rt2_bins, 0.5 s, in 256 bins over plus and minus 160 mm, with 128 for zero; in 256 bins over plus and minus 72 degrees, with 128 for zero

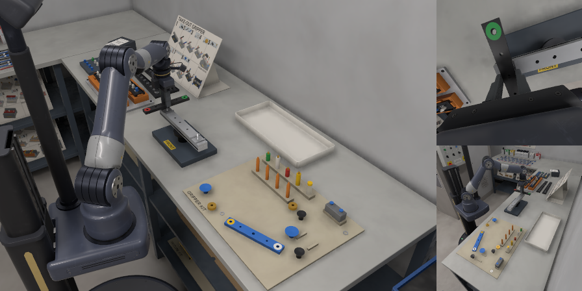R 355 488 141, 1 0 -100, 26 -97 0, 29. Camera 144 -961 972, 23 77 -59, 95 -30 -3

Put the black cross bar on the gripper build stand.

0 128 128 118 128 128 128 255
